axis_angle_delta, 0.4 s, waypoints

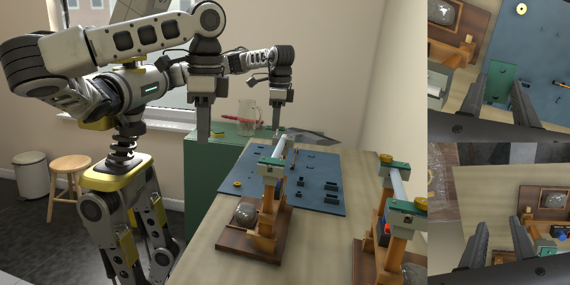R 403 -329 342, 0 0 -100, -20 98 0, 29. L 507 62 261, 0 0 -100, -7 100 0, 32. Base. Camera 583 -865 532, -27 90 -34, 96 29 2

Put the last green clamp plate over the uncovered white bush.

right position: 0.0 0.0 0.0; rotation: 1.00 0.08 0.04 0.1
left position: 3.5 -7.9 5.9; rotation: -0.04 -0.03 -1.00 6.2; gripper: 0.0
